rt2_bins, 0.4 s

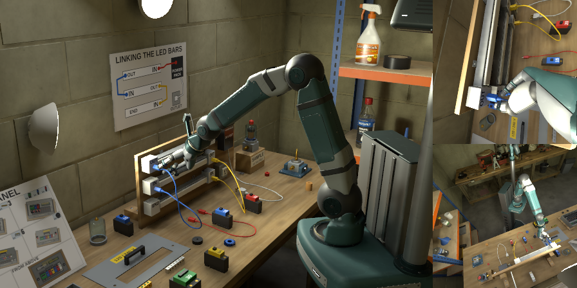R 489 -397 235, 89 -18 -43, -46 -46 -76, 7, tips 15 31 125, 16 63 126, 6 43 74. Base. Camera 581 1018 822, -17 -93 -33, -98 18 0

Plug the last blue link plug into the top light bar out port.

0 128 128 128 128 128 128 255 128 136 128 129 121 128 128 128 128 128 128 128
